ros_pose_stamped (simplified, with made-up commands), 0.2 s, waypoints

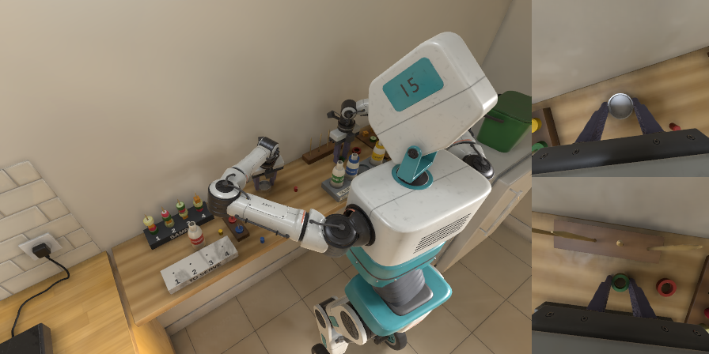R 518 -147 -16, 0 0 -100, 11 -99 0, 39. L 524 232 -4, 26 -1 -97, -6 -100 0, 57. Base. Camera -282 566 921, 65 -28 -71, -43 -90 -4
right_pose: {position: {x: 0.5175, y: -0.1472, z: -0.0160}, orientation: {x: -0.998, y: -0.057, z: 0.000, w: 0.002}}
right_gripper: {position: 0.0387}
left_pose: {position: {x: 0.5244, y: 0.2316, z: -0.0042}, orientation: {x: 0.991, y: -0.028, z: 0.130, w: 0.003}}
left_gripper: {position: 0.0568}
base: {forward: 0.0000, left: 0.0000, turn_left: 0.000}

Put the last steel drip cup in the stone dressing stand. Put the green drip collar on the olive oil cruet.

right_pose: {position: {x: 0.5175, y: -0.1472, z: -0.0150}, orientation: {x: -0.998, y: -0.057, z: 0.000, w: 0.002}}
right_gripper: {position: 0.0289}
left_pose: {position: {x: 0.5236, y: 0.2304, z: -0.0022}, orientation: {x: 0.991, y: -0.028, z: 0.130, w: 0.003}}
left_gripper: {position: 0.0471}
base: {forward: -0.0001, left: 0.0000, turn_left: 0.000}
